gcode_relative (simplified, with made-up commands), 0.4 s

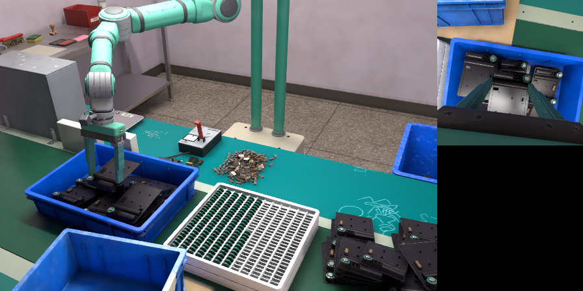R 815 -12 150, 20 2 -98, 3 -100 -1, 93. Camera 1570 811 867, -75 -42 -51, -47 88 -4

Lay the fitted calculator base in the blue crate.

G91 G1 X16.6 Y-82.0 Z-23.7 A0.8 B4.2 C-0.1 S82.8
